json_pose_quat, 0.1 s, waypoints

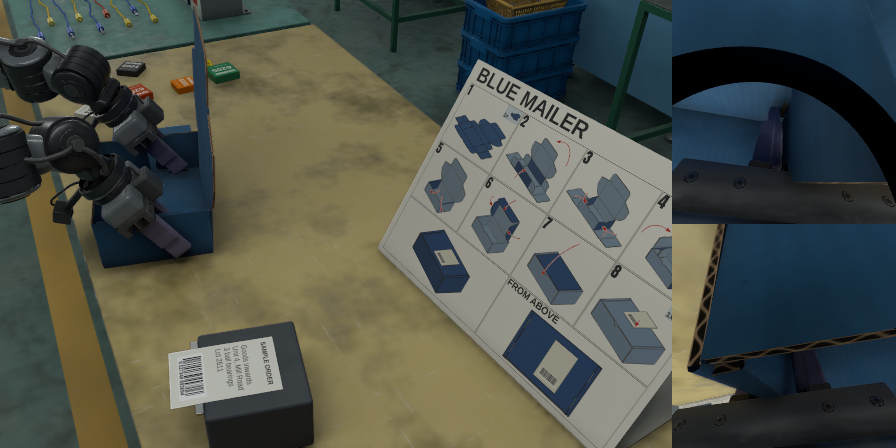R 627 -120 880, 56 2 -83, -4 100 0, 23. L 629 107 871, 57 2 -82, -3 100 0, 11. Base. Camera 691 -920 1489, 16 78 -60, 98 -20 0
{"right": {"position": [0.627, -0.120, 0.880], "rotation": [0.294, -0.018, 0.956, 0.005], "gripper": 0.023}, "left": {"position": [0.629, 0.107, 0.871], "rotation": [0.297, -0.016, 0.955, 0.004], "gripper": 0.011}, "base": [0.000, 0.000, 0.000]}

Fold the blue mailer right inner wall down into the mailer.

{"right": {"position": [0.624, -0.120, 0.869], "rotation": [0.299, -0.017, 0.954, 0.007], "gripper": 0.010}, "left": {"position": [0.625, 0.109, 0.860], "rotation": [0.306, -0.016, 0.952, 0.007], "gripper": 0.017}}
